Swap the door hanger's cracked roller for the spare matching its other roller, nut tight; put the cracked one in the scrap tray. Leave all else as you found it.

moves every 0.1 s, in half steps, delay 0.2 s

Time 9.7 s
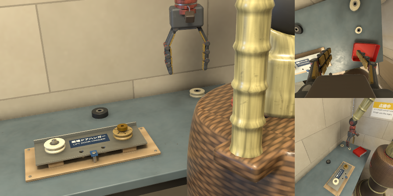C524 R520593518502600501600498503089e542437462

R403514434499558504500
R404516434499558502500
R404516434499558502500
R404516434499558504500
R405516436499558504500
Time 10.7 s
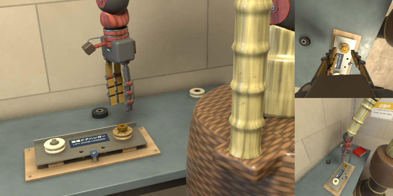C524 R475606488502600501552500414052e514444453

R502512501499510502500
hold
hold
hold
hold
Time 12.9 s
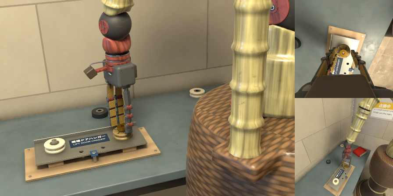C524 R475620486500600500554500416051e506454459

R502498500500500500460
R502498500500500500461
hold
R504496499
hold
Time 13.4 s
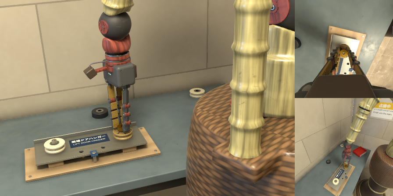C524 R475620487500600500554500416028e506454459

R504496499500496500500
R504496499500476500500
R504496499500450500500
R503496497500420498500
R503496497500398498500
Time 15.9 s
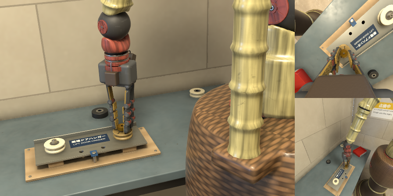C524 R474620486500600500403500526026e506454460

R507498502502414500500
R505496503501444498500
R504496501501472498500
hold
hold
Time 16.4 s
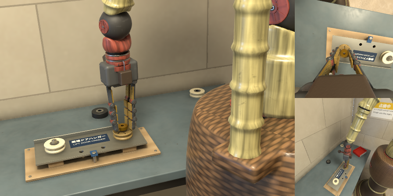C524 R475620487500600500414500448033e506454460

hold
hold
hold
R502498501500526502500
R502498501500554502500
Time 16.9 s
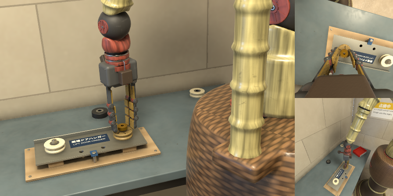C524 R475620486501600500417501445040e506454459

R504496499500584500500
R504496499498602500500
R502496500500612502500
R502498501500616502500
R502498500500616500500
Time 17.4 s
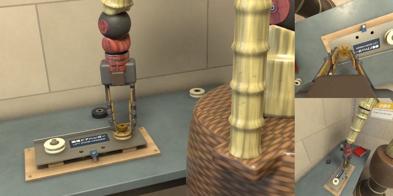C524 R475620487500600500400500505040e506454459

R504498499498616500500
R504496499499616502500
R504496499500616502500
R502496500500616500500
R502498500500616500500
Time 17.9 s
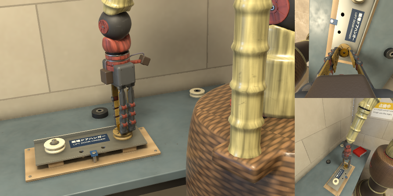C524 R475620487500600500454500589040e506454459

R502498501500616500500
R504498499499616502500
R502496500499616502500
R504496499500616502500
R502496500500616500500
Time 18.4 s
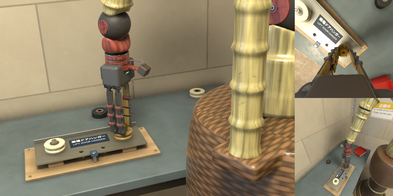C524 R475620487500600500561500579040e506454459

R502496500500616500500
R502496501499614502500
R504498499500614502500
R504498499500616500500
R502496500500616500500
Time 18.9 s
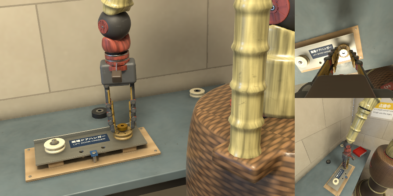C524 R475620487500600500600500499040e506454459

R502496500499616502500
R504496499500616502500
R504498499500616502500
R502498500500616502500
R502498500499616502500
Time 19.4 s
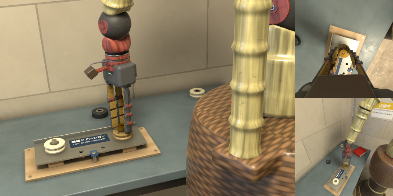C524 R475620487500600500550500413040e507454459

R502496501500610500460
R502496501500586500500
R502498500500554500500
R502498500500526502500
hold
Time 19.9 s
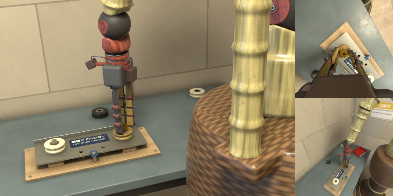C524 R475620487500600500463500407040e507454459

R502496500500502500500
hold
hold
hold
R504498501500474500500
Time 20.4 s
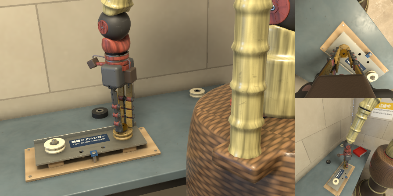C524 R475620486500600500457500410027e507455459

R504498501500446500500
R504498501500416500500
R502498501500396500500
R502498500500386500500
R502498500500384500500
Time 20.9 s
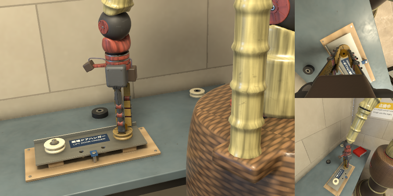C524 R475620487500600500509500400027e507455459

R504498499502382500500
R503498497502384500500
R503498497500384498500
R503498497500384498500
R505498497500384500500
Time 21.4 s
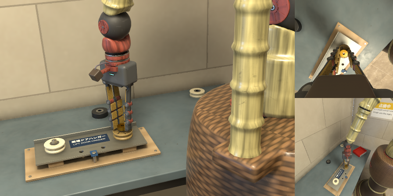C524 R475620487500600500590500457027e507454459

R505498497500384498500
R505498497500382498500
R505498497500382498500
R507498496500384498500
R507498496500384498500
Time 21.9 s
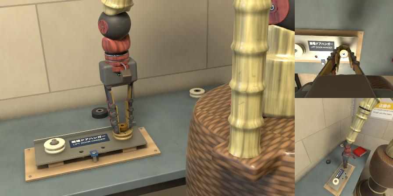C524 R475620487500600501588500547027e507454459

R507498496501384498500
R509498496501384498500
R509498496501384498500
R510498498501384496500
R510498498501384496500
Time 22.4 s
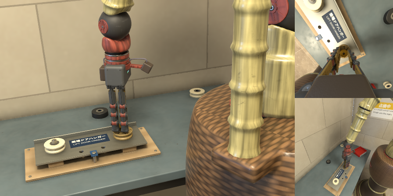C524 R474620487499600500505500600027e507454459

R510498498501382498500
R510498499501382498500
R508498500501384498500
R508498500502384500500
R508498500502384500500
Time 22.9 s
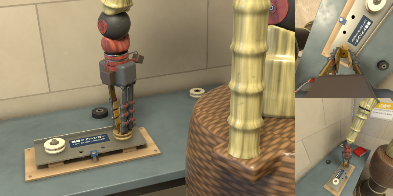C524 R474620486500600500416500555027e507454459

R509498502502384500500
R507498502502388500513
R507498502501414498500
R507498502502444500500
R506498500502474500500
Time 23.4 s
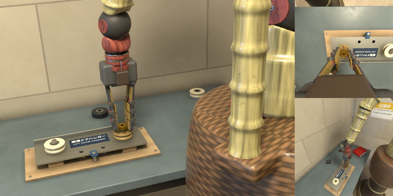C524 R475620486500600499411500454027e507454459

hold
R504496501
hold
R502496500500500500500
hold
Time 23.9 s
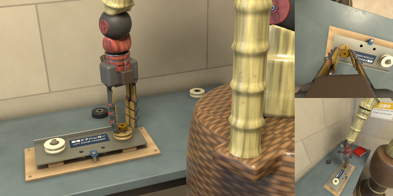C524 R475620487500600500417500444040e507454459

R502498500
hold
hold
R504496499500526500500
R504496499500554500500
R502496500500584502500
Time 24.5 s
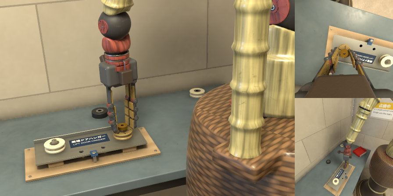C524 R475620487500600500414500449040e507454459

R502498500500604502500
R502498501500614500500
R502498501500616500500
R502496500500616502500
R504496499500616502500
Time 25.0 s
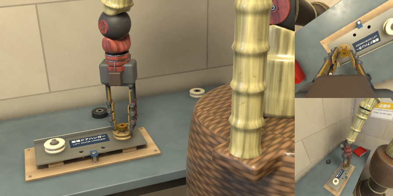C524 R475620487501600500403500525040e507454459

R504496499499616502500
R502496501498616500500
R502498501500616500500
R502498500500616500500
R503498497500616502500
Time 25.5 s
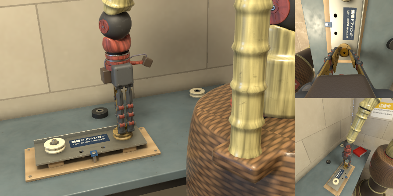C524 R475620487500600500472500596040e507454459

R502496500500618502500
R504496499499618502500
R502496501498616500500
R504496501498616500500
R502498500500616500500
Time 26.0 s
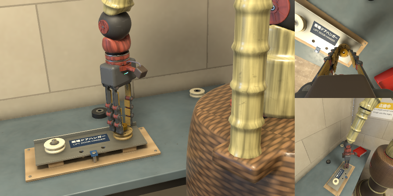C524 R475620487500600500569500572040e507454458

R504498499500616502500
R502496500500616502500
R504496499500616502500
R504498499498616500500
R504498499498616500500
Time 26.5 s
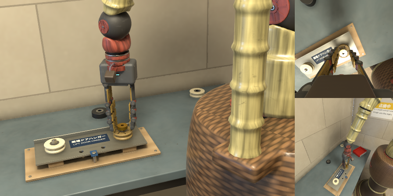C524 R475620487500600500597500477040e507454458

R502496500500616500500
R502496500500616502500
R502498500500616502500
R504498499500618502500
R504498499500612500460
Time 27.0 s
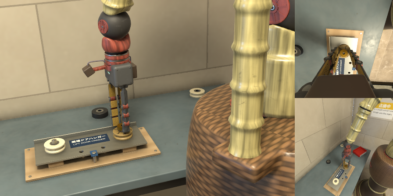C524 R475620487500600500530500405040e507455458

R502496500500586500500
R502496500500554500500
R502496500500526502500
hold
hold
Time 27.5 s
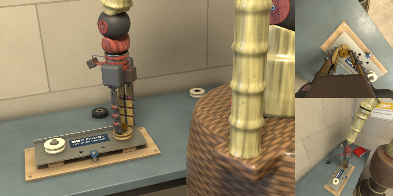C524 R475620487501600500457501410037e507455458

R504496501500500500500
hold
hold
R504496501500474500500
R504496501500446500500
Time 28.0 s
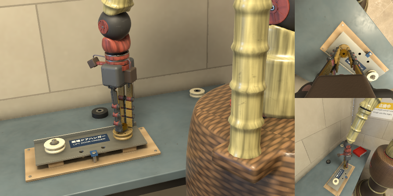C524 R475620486500600500455500411028e507455458

R504496501500416500500
R504496501500396500500
R504496501501384498500
R504496499501382498500
R504496499502382500500
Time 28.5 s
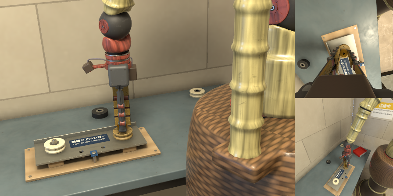C524 R475620487500600500517500401027e508455458

R504496499500382500500
R504496499500382498500
R504496499500384498500
R503496497500384498500
R505496497500384498500
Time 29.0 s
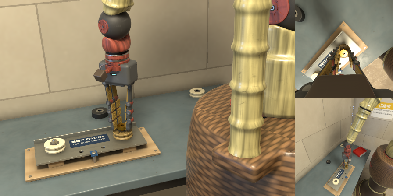C524 R475620487500600500594500465027e507455458

R505496497500384498500
R505498497500384498500
R505498497500384498500
R505498497500382498500
R507498496501382498500
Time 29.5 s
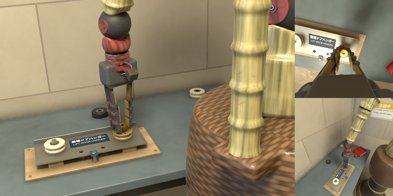C524 R475620487500600500578500563027e507454458

R507498496501384498500
R507498496501384498500
R508498498501384498500
R508498498501384498500
R508498498501384498500
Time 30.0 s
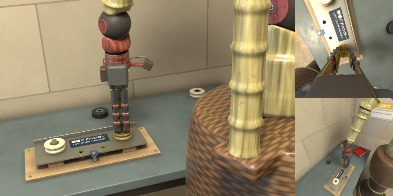C524 R474620487499600500485500599027e507454458

R508498498501384498500
R508498498501384498500
R508498498501382498500
R508498498501382498500
R508498500501384498500
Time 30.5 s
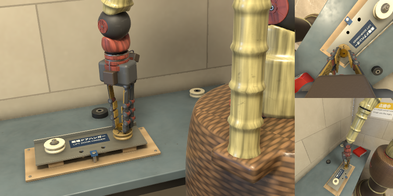C524 R474620487500600500407500538027e507454458

R508498500501390498513
R508496500500414498500
R506496500500444498500
R506496500501474498500
Re485496512
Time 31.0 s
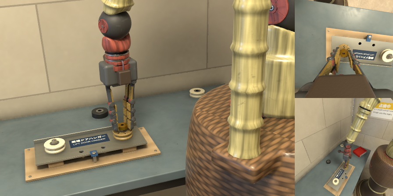C524 R475620487500600500415499447029e507454459

hold
R500498500500500500500
hold
hold
hold
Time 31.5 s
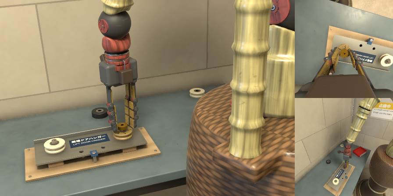C524 R475620487500600500417500444040e506454459

R504496499500526500500
R504496499500554500500
R502496500500584500500
R502498500500602502500
R502498500500614502500
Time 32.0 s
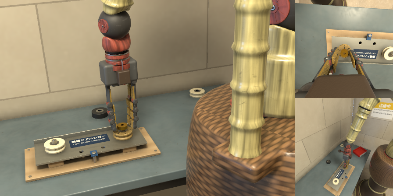C524 R475620487501600500403501475040e506454459

R504498499499616502500
R502496501499616502500
R502496501500616500500
R502496501500616500500
R502496500500616500500
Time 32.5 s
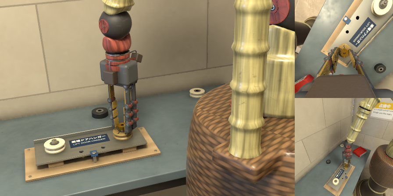C524 R475620487500600500429500570040e507454459

R504496499500616502500
R502496500500616502500
R504498499499616502500
R502498500498616500500
R504498499498616500500
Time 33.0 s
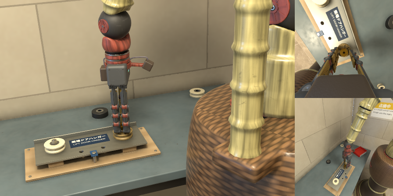C524 R475620487500600501514499599040e507454459

R502496500500616500500
R504496499500616502500
R502496500500616502500
R504498499499616502500
R502498501498616500500
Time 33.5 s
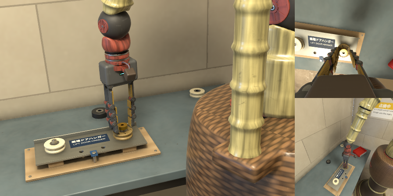C524 R475620487500600500596500529040e507454458

R502498501500616500500
R502496500500616500500
R503496497500616502500
R504496499500616502500
R502496501500616502500
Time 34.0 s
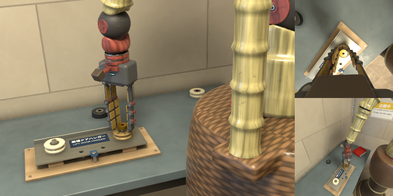C524 R475620487501600500580500440040e507454459

R502496501499616502500
R502498500498616500500
R502498500500612500460
R502496500500586500500
R504496499500554502500
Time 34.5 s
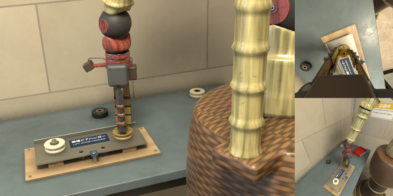C524 R475620487500600500490500401040e507454459

R504496499500526500500
hold
hold
hold
R502496501500500502500
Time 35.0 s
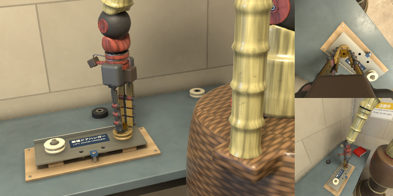C524 R475620486501600500456500410029e507454458

hold
hold
R500496502500474500500
R502496501500446500500
R502496501500416500500
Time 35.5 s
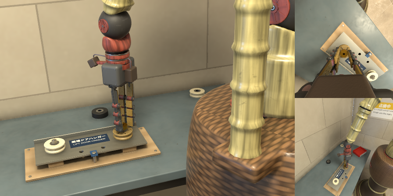C524 R475620486500600500457500410028e507454458

R502496500500396500500
R502496500502386500500
R501496498500384500500
R501496498500384500500
R501496498500384500500
